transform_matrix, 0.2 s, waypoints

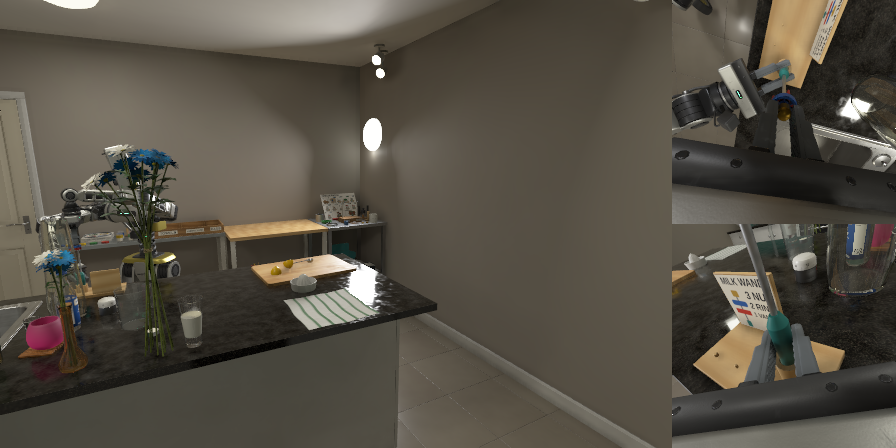R 554 103 72, 32 91 -24, 94 -33 0, 19. L 553 98 252, 0 0 -100, 79 61 0, 15. Base. Camera 1918 1492 608, -97 -15 -18, -15 99 -1
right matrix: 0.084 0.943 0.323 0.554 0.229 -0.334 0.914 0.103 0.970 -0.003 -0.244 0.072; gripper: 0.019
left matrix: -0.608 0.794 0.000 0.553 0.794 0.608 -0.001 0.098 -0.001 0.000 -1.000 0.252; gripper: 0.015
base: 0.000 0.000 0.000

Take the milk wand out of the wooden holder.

right matrix: 0.085 0.943 0.322 0.554 0.229 -0.333 0.915 0.104 0.970 -0.003 -0.244 0.073; gripper: 0.000
left matrix: -0.514 0.858 0.000 0.553 0.858 0.514 -0.001 0.098 -0.001 0.000 -1.000 0.253; gripper: 0.000
